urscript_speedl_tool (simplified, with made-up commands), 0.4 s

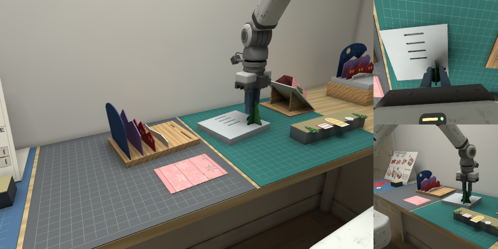R 193 290 763, -1 100 0, 82 1 57, 18. Camera 357, -2 40 92, 100 5 0

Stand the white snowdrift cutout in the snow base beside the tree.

speedl(in_tool([0.002, -0.003, -0.126, 0.00, 0.00, 0.00]), a=5)
rq_move(213)
